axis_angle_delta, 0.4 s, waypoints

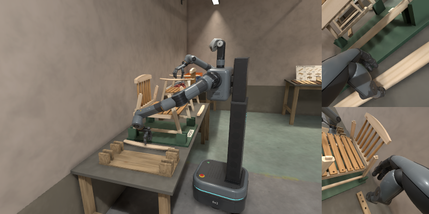R 501 -221 460, 7 9 -99, 70 70 11, 45, tips 16 16 124, 26 78 125, 6 77 124, -15 78 121. L 500 440 40, -1 -1 -100, -9 100 -1, 55, tips 17 -11 123, 27 -82 125, 6 -82 125, -16 -82 121. Base. Camera -248 1597 703, 45 -85 -27, -89 -46 -4

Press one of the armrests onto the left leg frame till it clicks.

right position: 0.0 0.0 0.0; rotation: 0.92 -0.10 0.39 0.1; gripper: 4.5; thumb: 0.0 -0.1 -0.1; index: 0.0 0.0 0.0; ring: 0.0 0.0 0.0
left position: -0.1 0.1 -3.9; rotation: -0.07 0.15 0.99 0.5; gripper: 5.5; thumb: 0.0 0.1 0.0; index: 0.0 0.0 0.0; middle: 0.0 -0.1 0.0; ring: 0.0 0.1 0.0
base: 0.0 0.0 0.0
